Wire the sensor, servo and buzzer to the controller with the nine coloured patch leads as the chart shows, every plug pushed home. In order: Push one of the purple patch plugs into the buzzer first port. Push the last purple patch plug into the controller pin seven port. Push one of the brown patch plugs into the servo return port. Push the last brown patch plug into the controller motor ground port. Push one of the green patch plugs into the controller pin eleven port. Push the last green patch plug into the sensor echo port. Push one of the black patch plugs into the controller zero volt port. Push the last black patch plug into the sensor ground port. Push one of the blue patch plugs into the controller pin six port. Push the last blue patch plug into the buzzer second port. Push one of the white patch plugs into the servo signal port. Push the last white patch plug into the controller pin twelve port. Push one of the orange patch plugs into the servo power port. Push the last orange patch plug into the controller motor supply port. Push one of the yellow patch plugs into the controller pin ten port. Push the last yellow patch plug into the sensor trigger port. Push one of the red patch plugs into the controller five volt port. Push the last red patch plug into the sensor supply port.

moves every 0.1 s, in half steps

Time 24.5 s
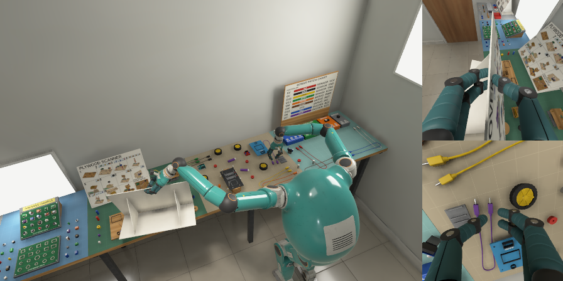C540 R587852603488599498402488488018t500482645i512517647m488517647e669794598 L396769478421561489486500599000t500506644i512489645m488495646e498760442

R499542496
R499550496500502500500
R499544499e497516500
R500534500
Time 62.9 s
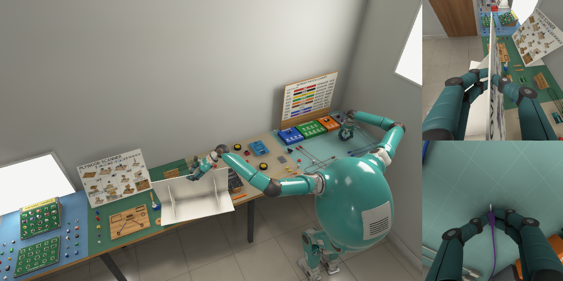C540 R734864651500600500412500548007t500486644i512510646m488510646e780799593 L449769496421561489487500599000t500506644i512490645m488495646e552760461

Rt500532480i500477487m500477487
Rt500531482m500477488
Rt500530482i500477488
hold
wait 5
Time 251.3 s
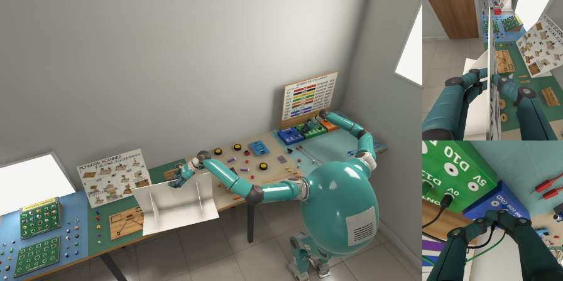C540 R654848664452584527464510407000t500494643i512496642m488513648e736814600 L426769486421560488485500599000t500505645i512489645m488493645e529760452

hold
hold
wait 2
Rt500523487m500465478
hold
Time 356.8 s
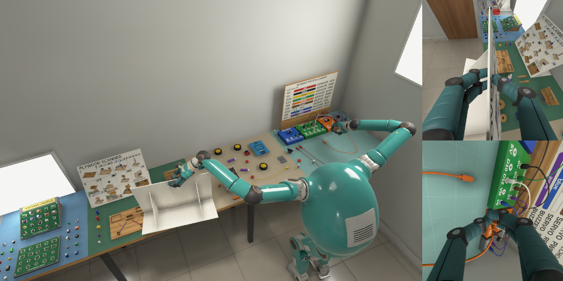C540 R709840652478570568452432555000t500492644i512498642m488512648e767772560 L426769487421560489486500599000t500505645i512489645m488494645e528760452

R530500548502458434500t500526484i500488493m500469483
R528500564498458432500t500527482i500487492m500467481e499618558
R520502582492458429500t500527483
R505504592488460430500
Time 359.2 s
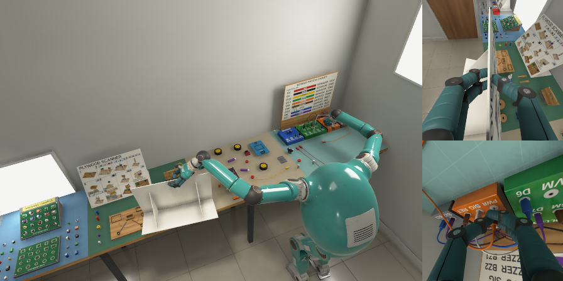C540 R713851683515583554401510511000t500494644i512497642m488513648e747810591 L426769487421561489486500599000t500505645i512489645m488494645e528759451

Rt500528481i500486492m500468483
R503510500i500487492
R501496499
R501486499
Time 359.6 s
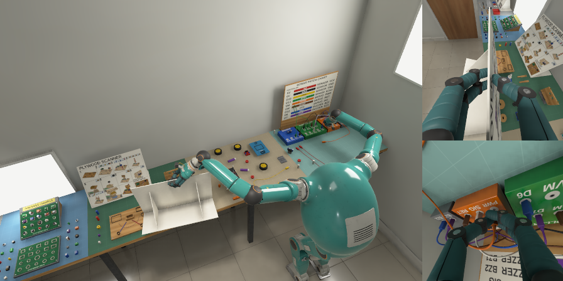C540 R714851683515583554401511511000t500494643i512496641m488513648e747810591 L426769487421560489486500599000t500505645i512489645m488494645e528760452

R501480501t500525484i500490494m500470485
R501480501t500520488i500494497m500474488
R500488500t500515493i500498500m500479491
Rt500512494i500500501m500481492
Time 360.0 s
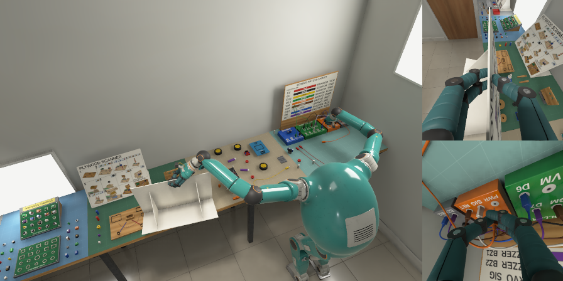C540 R714848683515583554401511511000t500494644i512497642m488513649e747808591 L426769487421560489486500599000t500505645i512489645m488494645e528759451

Rt500512494
Ri500499499
hold
R503508500503500503500
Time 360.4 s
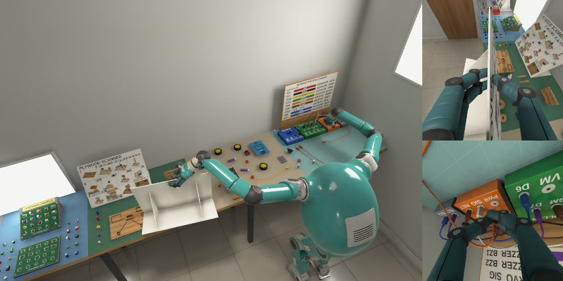C540 R714848683515583554401511511000t500493644i512498642m488513649e747808591 L426769487421560489486500599000t500505645i512489645m488494645e528759451

R503514500503500506500
R503514500
R503512500501500504500
R500512500
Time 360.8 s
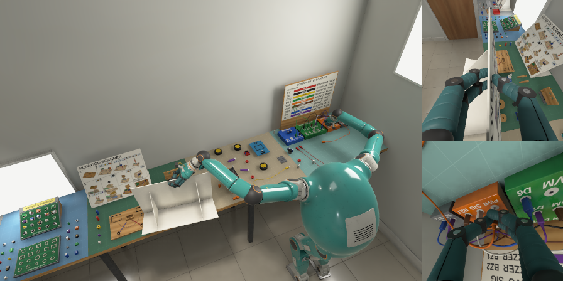C540 R714851683512583555401507511000t500493644i512498642m488513649e749809590 L426769487421560489486500599000t500505645i512489645m488494645e528759451

R500508500
R500508500
R500508500
R500508500t500516491i500496498m500478490
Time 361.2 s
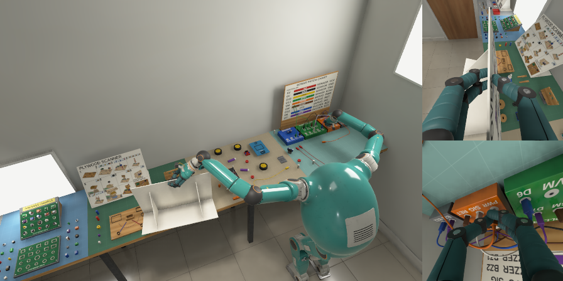C540 R714851683512583555401507511000t500493644i512498642m488513649e749810590 L426769487421560489486500599000t500505645i512489645m488494645e528759451

Rt500519489i500493497m500476489
Rt500522487i500491495m500473487
Rt500524485i500489494m500471485
R501508501t500528481i500486492m500467482
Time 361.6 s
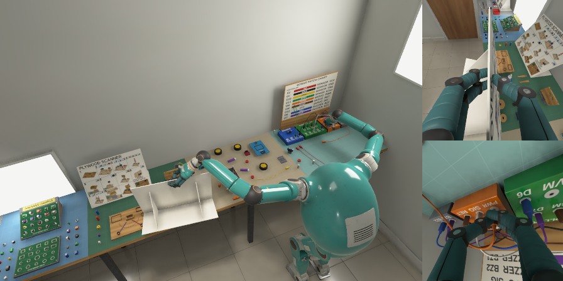C540 R714851683512582555401507511000t500494644i512497641m488513648e749810590 L426769487421560489486500599000t500505645i512489645m488494645e528759451

R501514501i500487492
R503522500
R503528500t500527482
R501530499
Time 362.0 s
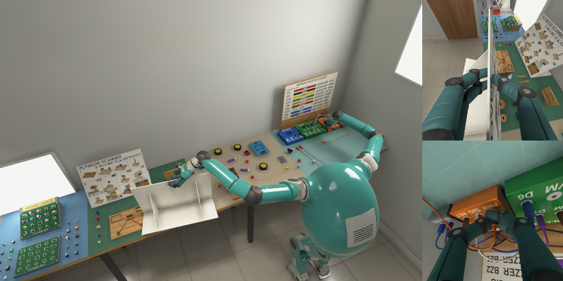C540 R714853684511582556401506511000t500495643i512496641m488514648e749811589 L426769487421561489486500599000t500505645i512489645m488494645e528759451

R501536499
R504540499
hold
hold
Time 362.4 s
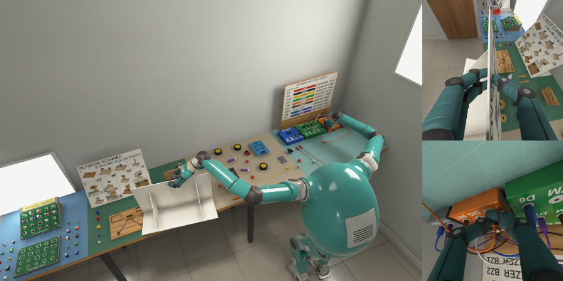C540 R714855684511581557401506511000t500496642i512496641m488514648e749812589 L425769487421561489486500599000t500505645i512489645m488494645e528759451

hold
R501530499
hold
R501528499
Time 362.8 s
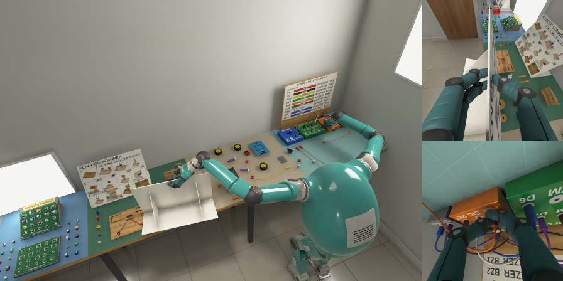C540 R714855684511581557401506511000t500496642i512496641m488514648e749812589 L425769487421561489486500599000t500505645i512489645m488494645e528759451

R501522499
R501516499
hold
R500516500
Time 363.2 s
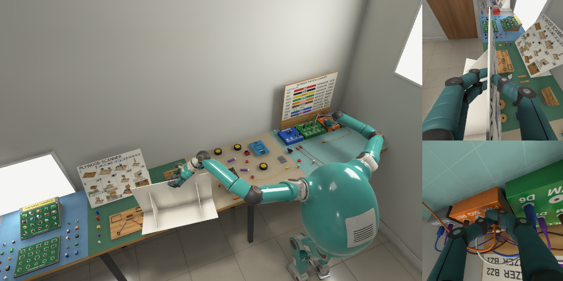C540 R714854684511582556401506511000t500496642i512496641m488514649e749811589 L426769487421561489486500599000t500505645i512489645m488494645e528760452

hold
hold
R501510499t500519489i500491495m500476489
R501504499t500506498i500497499m500492498
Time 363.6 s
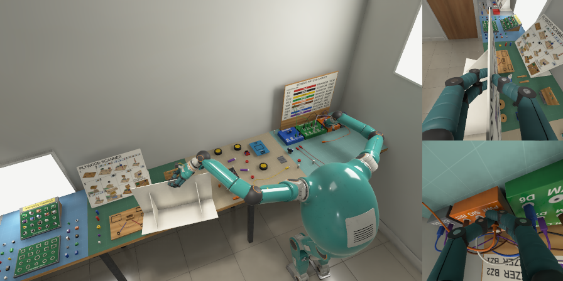C540 R714854684511582556401506511000t500496642i512496641m488514649e749811589 L426769487421560489486500599000t500505645i512489645m488494645e528760451

R500502500t500499500i500501500m500501500
R500500500t500498500i500502500m500502500
R500500500t500497499i500503500m500503499
R500496497t500496500i500506501m500503499
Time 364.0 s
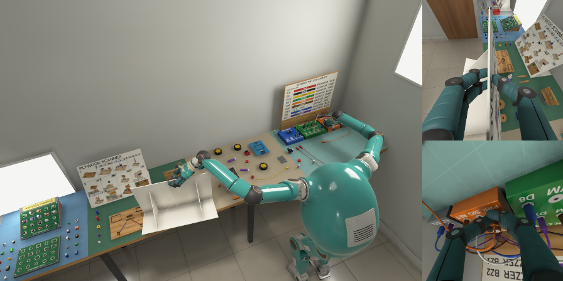C540 R714854683512583555401507511000t500492643i512498641m488517649e749811589 L426769487421560489486500599000t500505645i512489645m488494645e528760451

R499478490t500493501i500514503m500503498
R497460479500500503500t500492502i500516505m500502498
R495450459496506520500t500493502i500514504m500500498
R492452443489514542500m500499499
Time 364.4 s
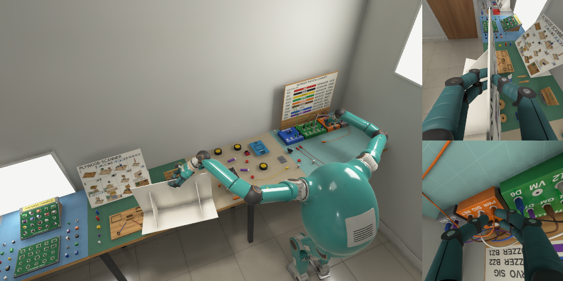C540 R713845677505584553401497514015t500484645i512513645m488519647e753807587 L426769487421560489486500599000t500505645i512489645m488494645e528759451

R489470446483522561500t500497501i500505502m500498500
R487488453475528577500
R484496458466530582500
R481498458459530580500
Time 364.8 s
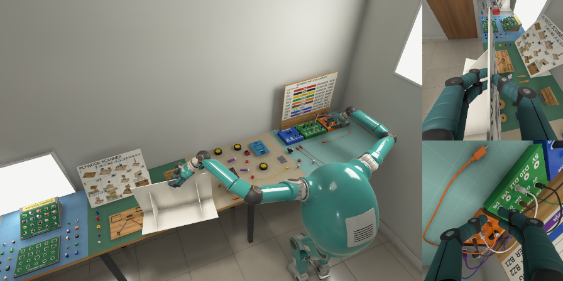C540 R708842666466586539422451539018t500482645i512517647m488517647e761805579 L426769487421560489486500599000t500505645i512489645m488494645e528759451

R478500455451530577500
R477504451446526571500e512530481
R474512448440522565500e505536487
R471520448436518561500e499548490
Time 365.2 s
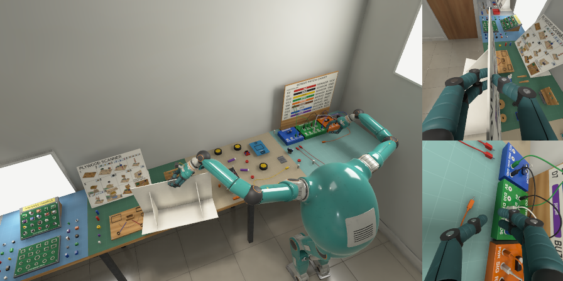C540 R702843655430570516461444573018t500482645i512517647m488517647e764811574 L426769487421560489486500599000t500505645i512489645m488494645e528759451

R473534452437514552500
R477544459446508541500
R484544474465504527500
R492542485481502512500
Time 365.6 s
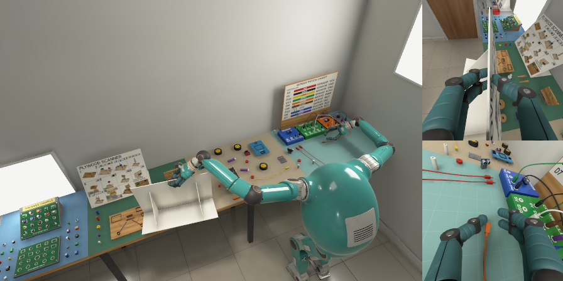C540 R697851647415553501478463590018t500482645i512517647m488517647e762823573 L426769487421560489486500599000t500505645i512489645m488494645e528760451

R497524494
hold
hold
R500500500500500500500
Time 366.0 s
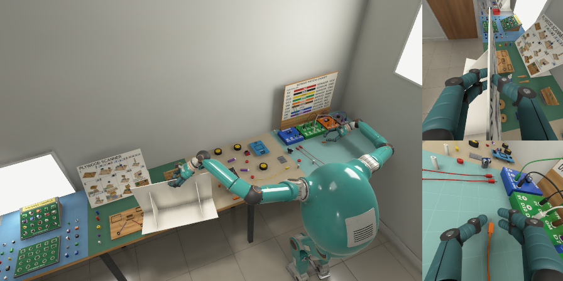C540 R697854646414552500479466592018t500482645i512517647m488517647e762825573 L426769487421560489486500599000t500505645i512489645m488494645e528759451

R501502501
R501512504
R498524507
R498532510
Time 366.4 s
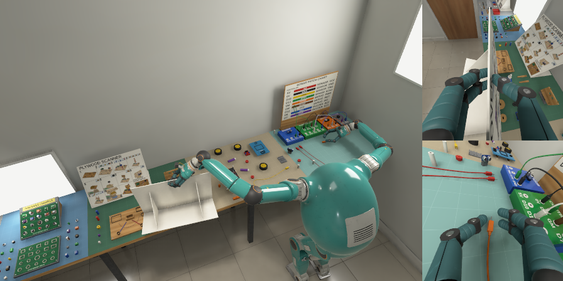C540 R697857647414551500479466592018t500482645i512517647m488517647e760826574 L426769487421560489486500599000t500505645i512489645m488494645e528759451

R500534508
R501530504
R500522503
R500516500
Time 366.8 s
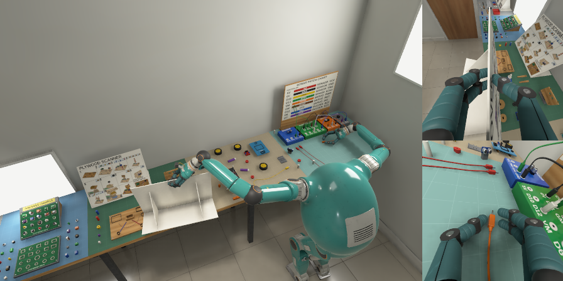C540 R697862648414551499479466592018t500482645i512517647m488517647e758830575 L426769487421560489486500599000t500505645i512489645m488494645e528759451

R500512500
hold
hold
hold
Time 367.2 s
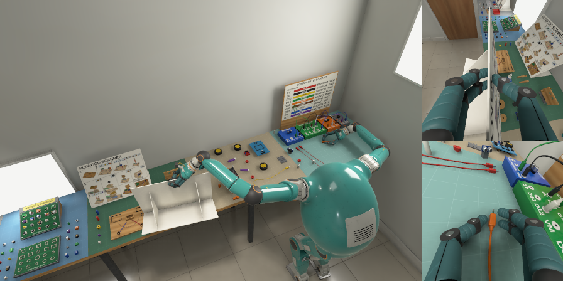C540 R696864648414551500479466592018t500482645i512517647m488517647e758830575 L426769487421560489486500599000t500505645i512489645m488494645e528759451

Rt500505500i500494500m500494500
hold
Rt500505500i500494500
Rt500505500i500494499m500494499
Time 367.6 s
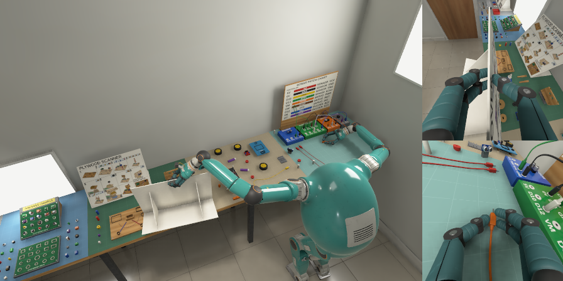C540 R697864648414551500479466592008t500487645i512512647m488512647e758830575 L426769487421560489486500599000t500505645i512489645m488494645e528759451

Rt500505500i500494500m500494500
Rt500499500i500494500m500499500
Rt500501499i500499500m500498499
Rt500514493i500492495m500488494
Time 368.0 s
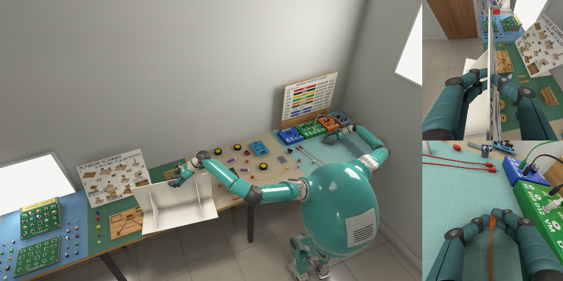C540 R696864648414551500479466592004t500487646i512506647m488511647e758830575 L426769487421560489486500599000t500505645i512489645m488494645e528759451

Rt500526486i500484490m500479490
Rt500533479i500478486m500473485
R500488500t500529481i500483490m500471484
R500468500t500527483
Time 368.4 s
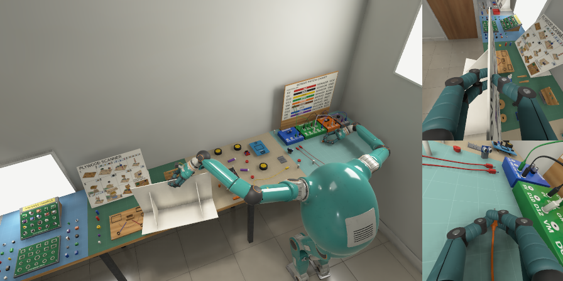C540 R696862648414551500479466592000t500494643i512497641m488513647e758830575 L426769487421560489486500599000t500505645i512489645m488494645e528759451

R504442502504500496500t500525484m500469483
R511420503512500492500e526446496
R522404507525500483500
R535396514540498469500
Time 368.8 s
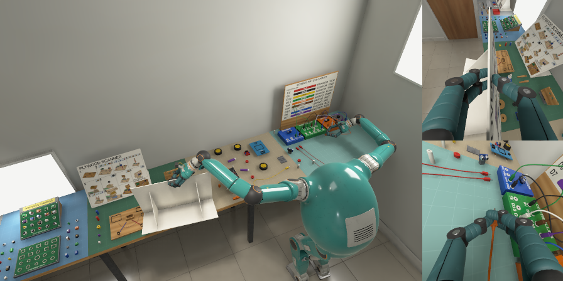C540 R699847649418557505476459588000t500494643i512497641m488513647e763819574 L426769487421560489486500599000t500505645i512489645m488494645e528760451

R538392527552494459500
R538394542556490452500
R537400553558486448500
R534408561555480445500
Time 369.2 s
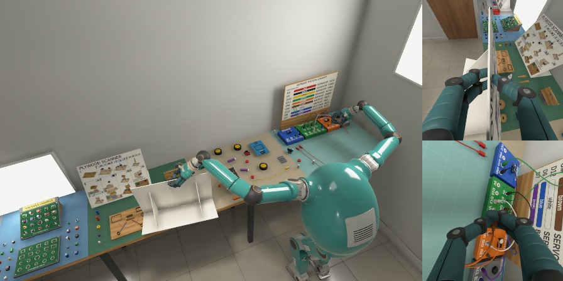C540 R708825658441576527452440564000t500494643i512497641m488513647e765801574 L426769487421560489486500599000t500505645i512489645m488494645e528759451

R532410571553472439500m500468482
R529414576550466436500e440478565
R523422582544458438500
R517432584537450440500
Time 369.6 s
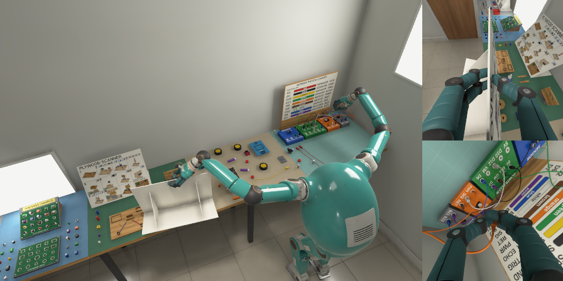C540 R716804677470583546412457520000t500494643i512497641m488513647e754795586 L426769487421560489486500599000t500505645i512489645m488494645e528759451

R508450587533438444500
R497478583528430450500
R481512571523426457500
R466538555522422461500
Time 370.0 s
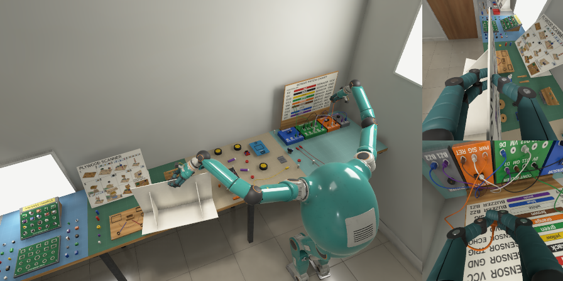C540 R714801693474584548407491465000t500494643i512497641m488513647e735788598 L426769487421560489486500599000t500505645i512489645m488494645e528759451

R453564532519424467500
R442584507515430475500
R438594486511446485500t500524485m500467481
R436598471506466495500
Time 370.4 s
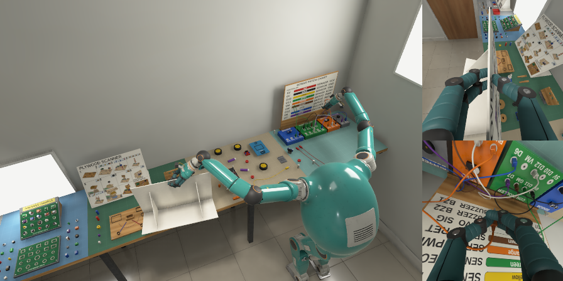C540 R702819693467584543432510427000t500494643i512497641m488513647e732796600 L426769487421560489486500599000t500505645i512489645m488494645e528759451

R444596456501488501500e552566474
R455592441500510503500
R471584435499522501500
R485574438499528501500
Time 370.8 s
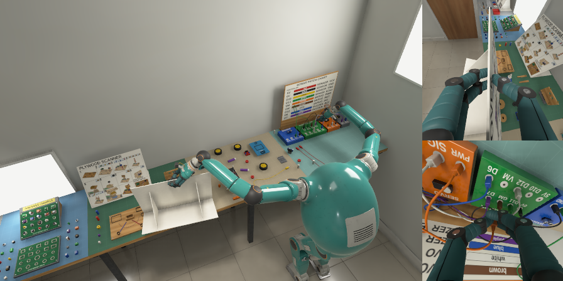C540 R693838681470584546426511433000t500494643i512497641m488512647e744808593 L426769487421560489486500599000t500505645i512489645m488494645e528759451

R494560454499526501500
R498548474499520501500
R501532489499514501500
hold
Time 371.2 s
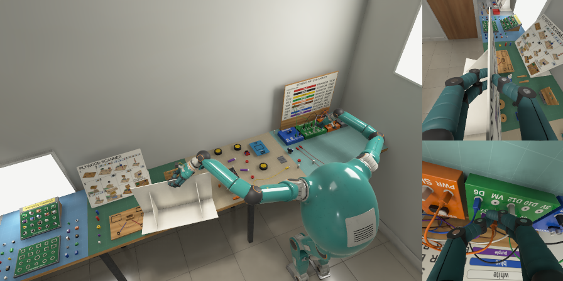C540 R693847676476584549418510444000t500494643i512497641m488512647e750812588 L426769487421560489486500599000t500505645i512489645m488494645e528759451

hold
R501500501
Rt500524486m500467480
R500502500
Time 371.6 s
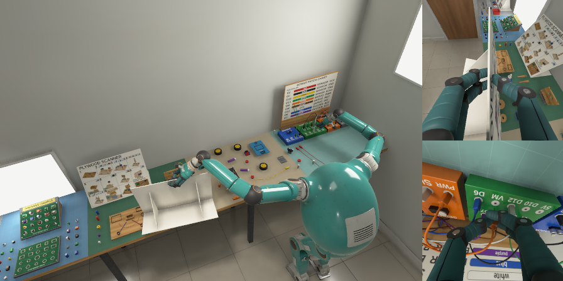C540 R693847677476584549418510444000t500493644i512497641m488512647e750812588 L426769487421560489486500599000t500505645i512489645m488494645e528759451

R500508500
R500514500
R500516500
R500514500501500501500
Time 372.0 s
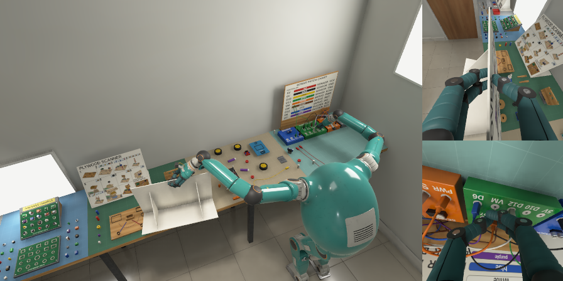C540 R693850676476584549418510444000t500493644i512497641m488512647e750813588 L426769487421560489486500599000t500505645i512489645m488494645e528759451

R500512500
R500510500
R500508500
R500508500
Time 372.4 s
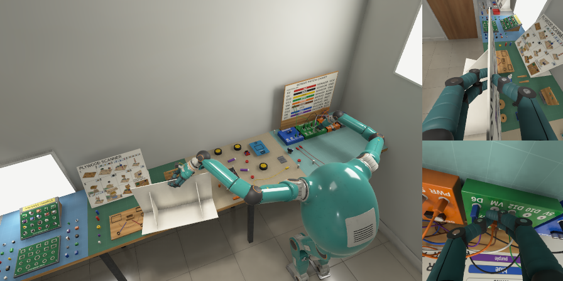C540 R693852676476583550418510444000t500493644i512497641m488512647e750814588 L426769487421560489486500599000t500505645i512489645m488494645e528759451

R500508500t500524486m500466479
hold
hold
R500504500
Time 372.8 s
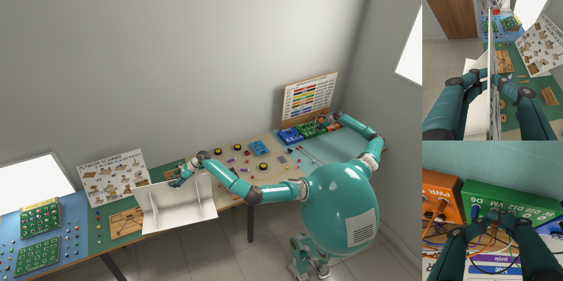C540 R693852676476583550418510444000t500493644i512497641m488512647e750815588 L426769487421560489486500599000t500505645i512489645m488494645e528759451

R500496500
R500488500
R501480501
R500480500
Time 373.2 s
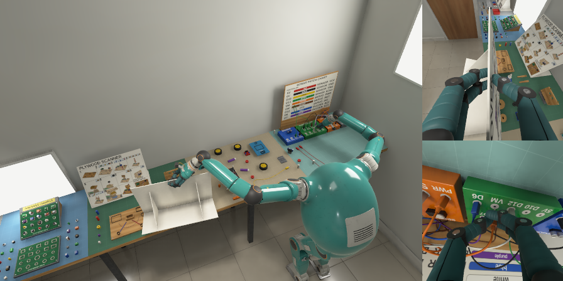C540 R693850676476583550418510444000t500493644i512497641m488512647e750814588 L426769487421560489486500599000t500505645i512489645m488494645e528759451

R500486500
hold
hold
hold
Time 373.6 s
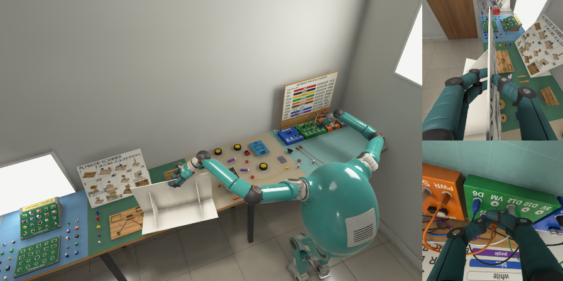C540 R693848676476583550418510444000t500493644i512497641m488512647e750813588 L426769487421560489486500599000t500505645i512489645m488494645e528759451

R501508501502500496500
R500516503502500493500
R497520503
R499518501500500497500
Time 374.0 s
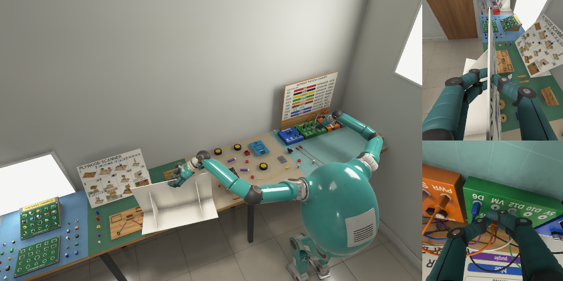C540 R692851677479584550418513444000t500493644i512497641m488512647e749814589 L426769487421560489486500599000t500505645i512489645m488494645e528759451

R500516500
R501518499
R501522501
R501524501t500523487m500466479
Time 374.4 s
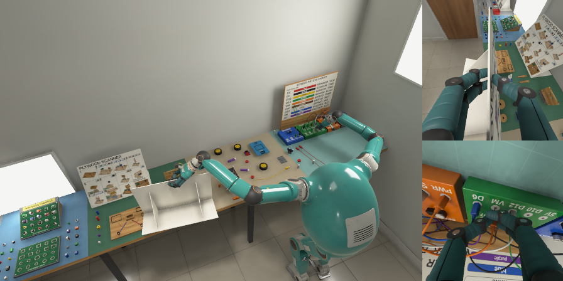C540 R692851677479583551418513444000t500493644i512497641m488512647e749814588 L426769487421560489486500599000t500505645i512489645m488494645e528759451

hold
hold
R501514499
R501506499
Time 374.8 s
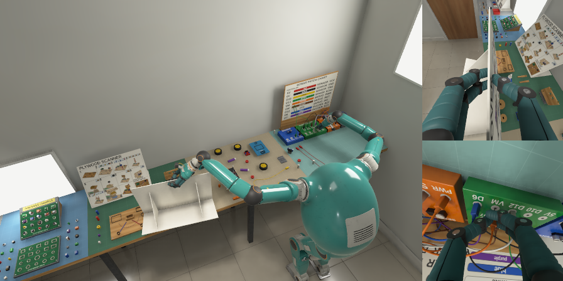C540 R693851677479583551418513444000t500493644i512496641m488512647e750814588 L426769487421561489486500599000t500505645i512489645m488494645e528759451

R501498501
R500490503
hold
R500494500
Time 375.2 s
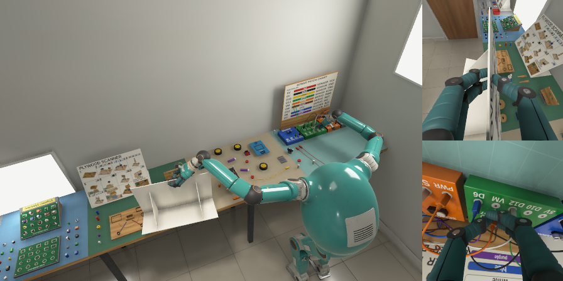C540 R692850677479584550418513444000t500493644i512496641m488512647e749813589 L426769487421560489486500599000t500505645i512489645m488494645e528759451

hold
hold
R504506499497500508500
R507512496494502517500
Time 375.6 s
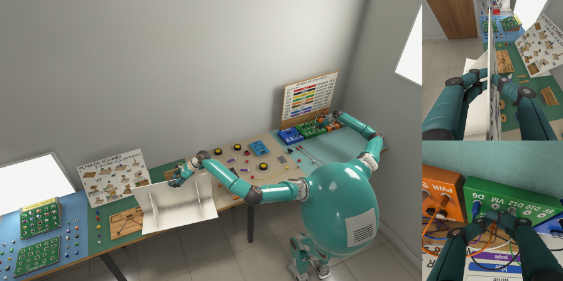C540 R693850677477584549418511444000t500493644i512496641m488512647e749814589 L426769487421560489486500599000t500505645i512489645m488494645e528759451

R507516496494502517500
R506514497495500513500
R501512499
R499514499
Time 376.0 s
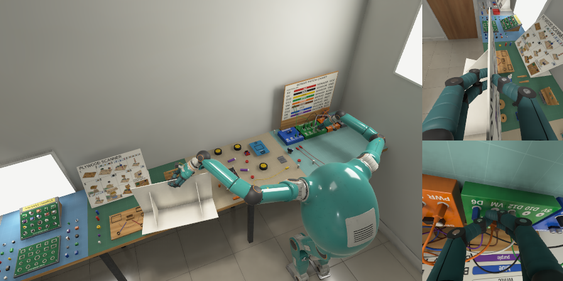C540 R694852676470583547417501444000t500493644i512496641m488511647e751815587 L426769487421560489486500599000t500505645i512489645m488494645e528759451

R499516499
R500518500
hold
hold
